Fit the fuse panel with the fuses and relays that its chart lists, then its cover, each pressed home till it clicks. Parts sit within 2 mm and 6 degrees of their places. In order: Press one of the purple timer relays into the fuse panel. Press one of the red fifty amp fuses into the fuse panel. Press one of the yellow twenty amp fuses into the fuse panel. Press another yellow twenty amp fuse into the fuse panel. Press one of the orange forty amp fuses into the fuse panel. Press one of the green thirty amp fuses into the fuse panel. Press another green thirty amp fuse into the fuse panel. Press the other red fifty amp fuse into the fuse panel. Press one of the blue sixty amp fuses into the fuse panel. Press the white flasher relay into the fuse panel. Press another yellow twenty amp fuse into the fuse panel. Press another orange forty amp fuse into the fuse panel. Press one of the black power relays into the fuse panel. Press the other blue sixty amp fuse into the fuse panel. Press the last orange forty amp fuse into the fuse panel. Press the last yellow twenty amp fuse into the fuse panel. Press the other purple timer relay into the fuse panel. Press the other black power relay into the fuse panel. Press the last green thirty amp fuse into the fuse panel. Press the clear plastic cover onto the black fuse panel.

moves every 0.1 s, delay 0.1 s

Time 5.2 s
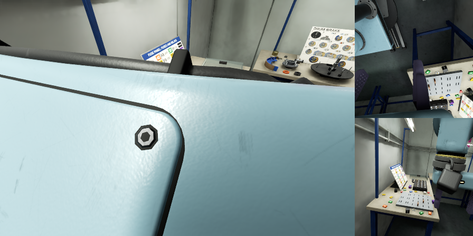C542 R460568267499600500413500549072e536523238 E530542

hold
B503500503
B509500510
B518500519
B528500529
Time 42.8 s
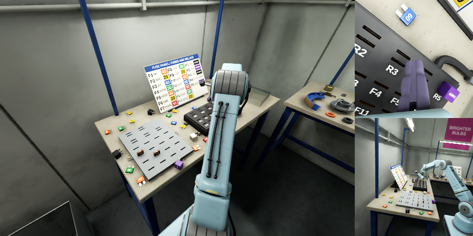C539 R542623443467589533497464593000e536555352 E462538

R445506497503475477500
R449507498504473476500
R453507499506472475500
R455510500507471474500
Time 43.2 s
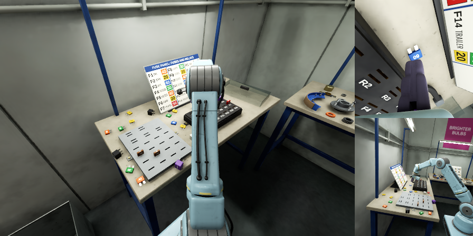C539 R518626442489595528450470581000e517551351 E462538

R459511499507471474500
R467514500505475477500
R474515500503480482500e474505499
R484514500501487488500e485506501
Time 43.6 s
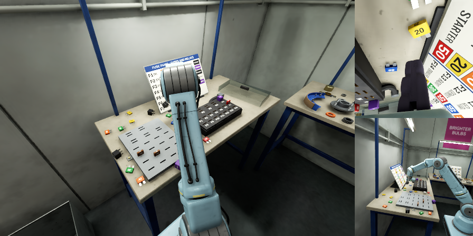C538 R500630442511592538414490549000e500551348 E462538

R493510500500495495500
R498505500
R500502500500500500500
hold
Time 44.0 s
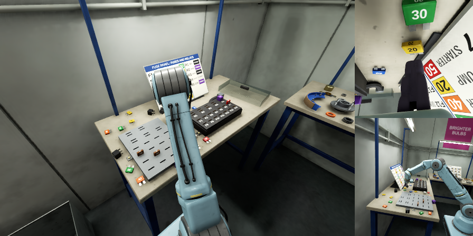C539 R496635442517590540408500538000e496553349 E462538

hold
R501504501
R502508501
R501510502
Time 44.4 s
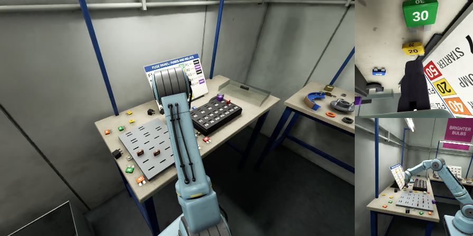C539 R496636442517590540408500538000e495553349 E462538

R501509502
R501507501
R501505500
R500503500
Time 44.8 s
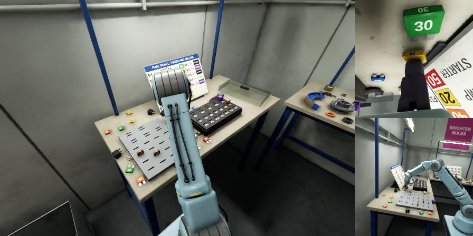C539 R496640442517590540408500538000e495555351 E462538

hold
hold
R502502499
R503502497
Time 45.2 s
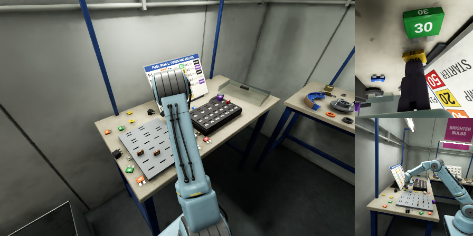C539 R496640442517590541408500538000e495555351 E462538

R505502494
R505501492
R505501493
R503501495
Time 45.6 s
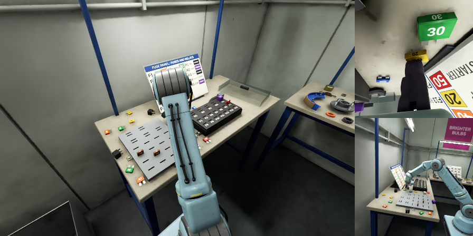C539 R498640440517590541408500539000e496554350 E462538

R502501497
hold
hold
hold
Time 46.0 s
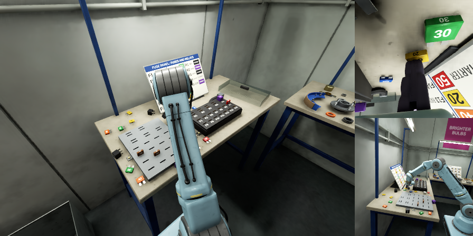C539 R499640439517590541408500539000e496553349 E462538

R500498500
R500495500
R500490501
R499485500500499500538
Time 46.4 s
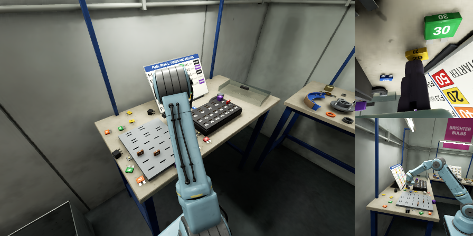C539 R499639439517590540408500539000e496552348 E462538

R496475499502498499500
R492470498505497498500
R486486497505496498500
R484508496504495499500
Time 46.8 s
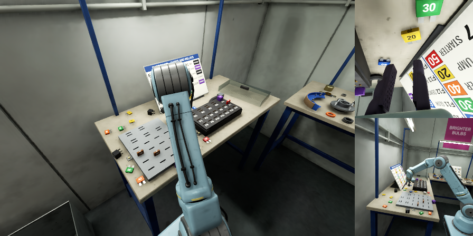C538 R496628438517588545406500535033e496548344 E462538

R489515497
R497510499500499500500
R500506500
hold
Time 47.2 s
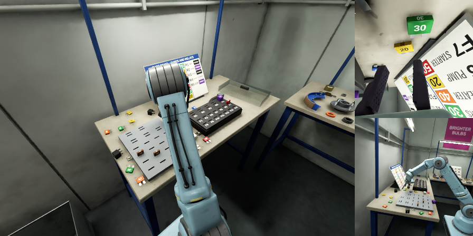C539 R493633437516587547405500532038e493548343 E462538

hold
hold
R500507503500501500500
R500514506500502500500
R500517507
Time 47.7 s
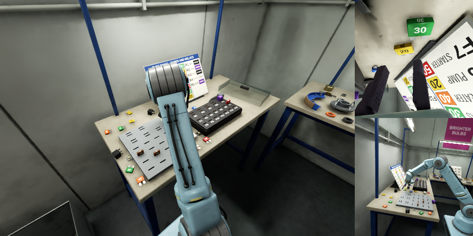C538 R493635438516587547405500532038e493549344 E462538

R500515505
R501511503
R500507502
hold
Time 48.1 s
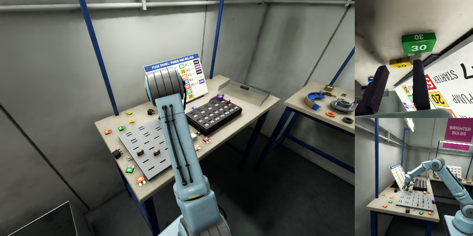C539 R493641440516587547406500533038e491553347 E462538

R500501500
hold
hold
R500500500500500500462
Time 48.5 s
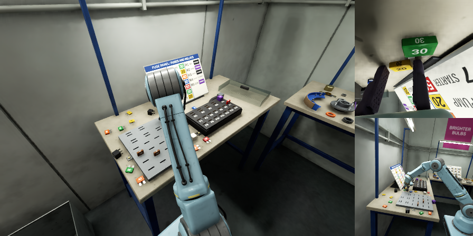C539 R493642440516587547406500533038e491554348 E462538

hold
hold
hold
hold
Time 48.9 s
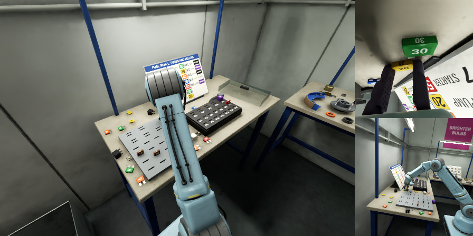C539 R493642440516587547406500533028e491554348 E462538

hold
R500499500
R500493500
R501485500500501501500
